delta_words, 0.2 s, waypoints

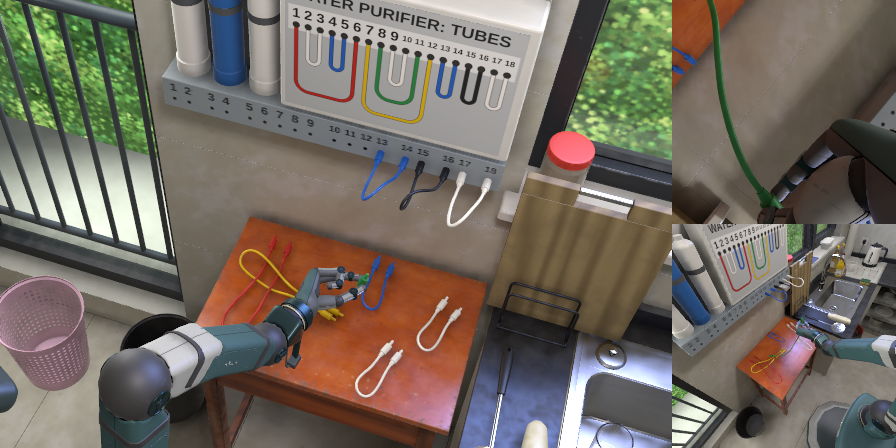R 100 1351 952, 96 10 26, -26 3 96, 3, tips 16 34 124, 16 59 126, 7 45 63. Base. Camera 1649, 3 78 63, 100 -4 0

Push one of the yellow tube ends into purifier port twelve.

R right 29 up 7 near 16 tipnear 1 cw 3 tipright 2 close 3t500508498i501491497m500500500 B500500500
